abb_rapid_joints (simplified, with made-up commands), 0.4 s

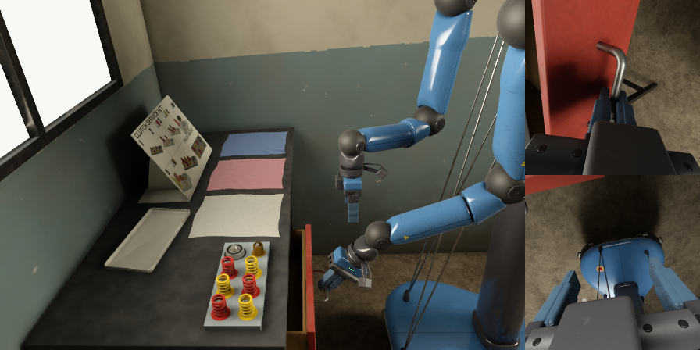R joints -36 4 97 0 -101 36, 390 10 830, 0 0 -100, 0 -100 0, 94. L joints -1 -10 80 -1 -29 -88, 484 212 710, 65 0 -76, -76 -1 -65, 10. Torso joints 725. Base. Camera 510 1079 1545, 12 -87 -48, -99 -8 -9
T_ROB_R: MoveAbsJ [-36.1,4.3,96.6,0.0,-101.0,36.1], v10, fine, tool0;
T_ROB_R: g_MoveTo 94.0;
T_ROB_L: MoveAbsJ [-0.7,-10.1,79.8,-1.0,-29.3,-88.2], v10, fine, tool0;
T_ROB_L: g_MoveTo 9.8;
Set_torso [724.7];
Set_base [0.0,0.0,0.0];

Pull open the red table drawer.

T_ROB_R: MoveAbsJ [-36.2,4.2,96.8,0.0,-101.0,36.1], v10, fine, tool0;
T_ROB_L: MoveAbsJ [-0.8,-12.1,81.6,-1.1,-29.5,-88.4], v40, fine, tool0;
T_ROB_L: g_MoveTo 0.2;
Set_base [0.2,0.0,0.0];
